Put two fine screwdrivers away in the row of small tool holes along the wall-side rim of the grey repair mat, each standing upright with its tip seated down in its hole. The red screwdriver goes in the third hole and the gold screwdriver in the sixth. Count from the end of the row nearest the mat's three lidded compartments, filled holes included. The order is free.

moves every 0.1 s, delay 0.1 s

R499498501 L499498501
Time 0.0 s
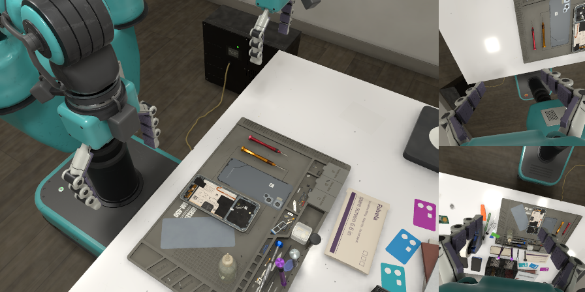C551 R465615331500600500554500584116e393509394 L528626423500600500446500416116e450511467

R499499501
R499502501e502504499 Le500503500
R499506501e502507499 Le498506501
R499510500e502512499 Le495510503
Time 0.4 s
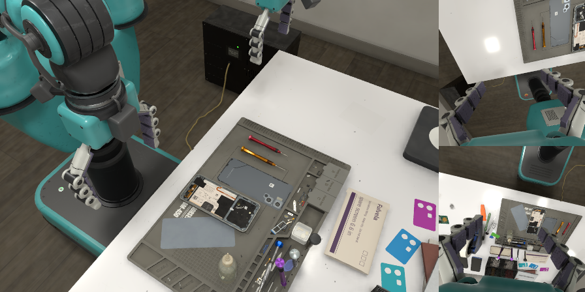C551 R465615331500600500554500584116e393509394 L528626423500600500446500416116e450511467

R500514500e501516499 Le493514504
R499517500e501520499 Le491517505
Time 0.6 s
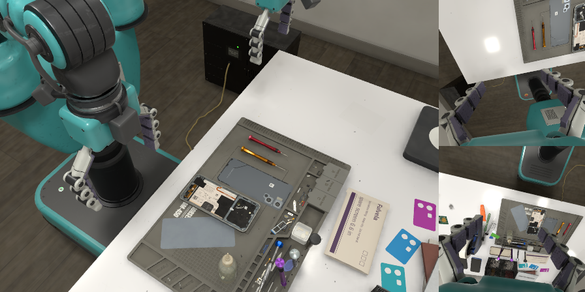C551 R465616331500600500554500584116e393510394 L528626423500600500446500416116e449512467

R499521501e501523499 Le489520506
R499523501e501526499 Le489523506
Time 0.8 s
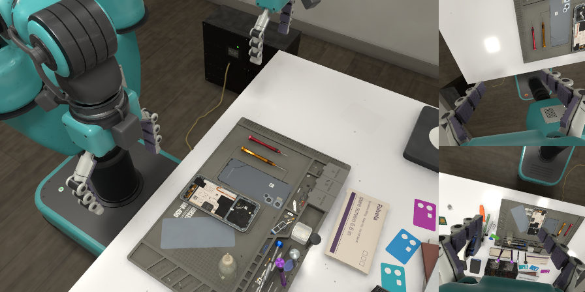C551 R465619331500600500554500584116e393513394 L528626423500600500446500416116e448514468

R499525501e501528499 Le488525507
R500527501e501529499 Le488526507
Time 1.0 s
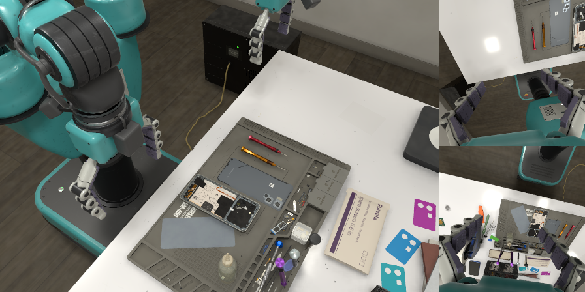C551 R465623331500600500554500584116e393517394 L528626423500600500446500416116e446518469

R500527501e502529499 L500498500e489527506
R500527501e501529499 Le490527506
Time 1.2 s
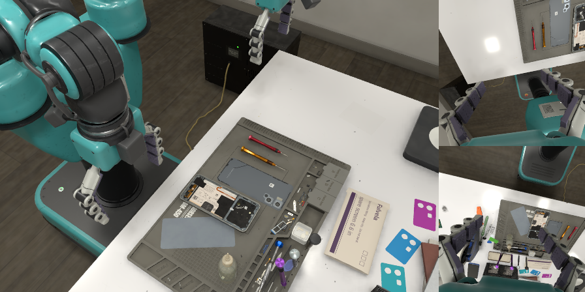C551 R465627331500600500554500584116e393521394 L528626423500600500446500416116e444522471

R499526500e501529499 Le491527505
R499525500e501528499 Le491526505
